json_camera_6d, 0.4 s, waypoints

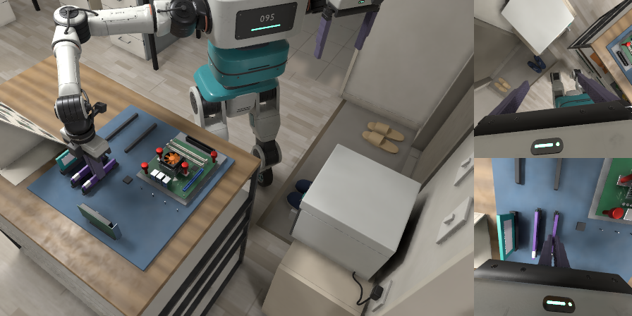R -409 44 1038, -6 62 78, 84 45 -29, 6. L 293 -313 1007, -6 62 78, -92 26 -28, 128. Base. Camera 903, 6 -62 -78
{"right": {"position": [-0.409, 0.044, 1.038], "rotation": [0.536, -0.640, 0.550, 0.842, 0.454, -0.292], "gripper": 0.006}, "left": {"position": [0.293, -0.313, 1.007], "rotation": [0.379, 0.738, -0.558, -0.923, 0.264, -0.278], "gripper": 0.128}, "base": [0.000, 0.000, 0.000]}

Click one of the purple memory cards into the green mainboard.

{"right": {"position": [-0.407, 0.028, 1.019], "rotation": [0.537, -0.640, 0.551, 0.842, 0.452, -0.295], "gripper": 0.000}, "left": {"position": [0.293, -0.313, 1.007], "rotation": [0.379, 0.739, -0.558, -0.924, 0.264, -0.278], "gripper": 0.128}, "base": [0.000, 0.000, 0.000]}
